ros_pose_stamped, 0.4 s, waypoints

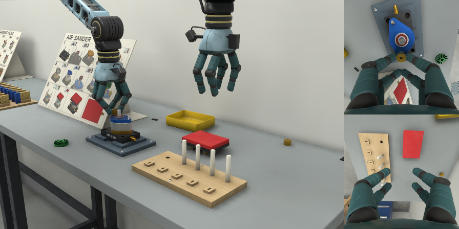R 424 -262 1069, 0 0 -100, 100 5 0, 44, tips 18 -30 131, 19 30 131, -19 31 131, -19 -31 131. L 345 52 971, 1 1 -100, -97 22 0, 14, tips 19 14 130, 19 -16 131, -19 -6 127, -19 6 127. Base. Camera -238 -785 1258, 67 68 -29, 71 -70 -1
right_pose: {position: {x: 0.4241, y: -0.2615, z: 1.0688}, orientation: {x: -0.691, y: -0.723, z: 0.000, w: 0.001}}
right_gripper: {position: 0.0444}
right_thumb: {thumb_x: 0.0183, thumb_y: -0.0303, thumb_z: 0.1307}
right_index: {index_x: 0.0186, index_y: 0.0302, index_z: 0.1307}
right_middle: {middle_x: -0.0186, middle_y: 0.0309, middle_z: 0.1309}
right_ring: {ring_x: -0.0186, ring_y: -0.0308, ring_z: 0.1307}
left_pose: {position: {x: 0.3450, y: 0.0515, z: 0.9711}, orientation: {x: -0.623, y: 0.782, z: 0.001, w: 0.005}}
left_gripper: {position: 0.0144}
left_thumb: {thumb_x: 0.0186, thumb_y: 0.0145, thumb_z: 0.1302}
left_index: {index_x: 0.0186, index_y: -0.0162, index_z: 0.1309}
left_middle: {middle_x: -0.0186, middle_y: -0.0060, middle_z: 0.1273}
left_ring: {ring_x: -0.0186, ring_y: 0.0061, ring_z: 0.1273}
base: {forward: 0.0000, left: 0.0000, turn_left: 0.000}

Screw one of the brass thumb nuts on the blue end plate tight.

right_pose: {position: {x: 0.4237, y: -0.2618, z: 1.0689}, orientation: {x: -0.691, y: -0.723, z: 0.000, w: 0.001}}
right_thumb: {thumb_x: 0.0189, thumb_y: -0.0309, thumb_z: 0.1309}
right_index: {index_x: 0.0186, index_y: 0.0310, index_z: 0.1308}
right_middle: {middle_x: -0.0186, middle_y: 0.0312, middle_z: 0.1310}
right_ring: {ring_x: -0.0186, ring_y: -0.0311, ring_z: 0.1308}
left_pose: {position: {x: 0.3592, y: 0.0392, z: 0.9717}, orientation: {x: -0.149, y: 0.989, z: 0.000, w: 0.001}}
left_gripper: {position: 0.0000}
left_thumb: {thumb_x: 0.0187, thumb_y: 0.0095, thumb_z: 0.1286}
left_index: {index_x: 0.0186, index_y: -0.0072, index_z: 0.1279}
left_middle: {middle_x: -0.0186, middle_y: -0.0049, middle_z: 0.1274}
left_ring: {ring_x: -0.0186, ring_y: 0.0052, ring_z: 0.1274}
base: {forward: -0.0001, left: 0.0000, turn_left: 0.000}
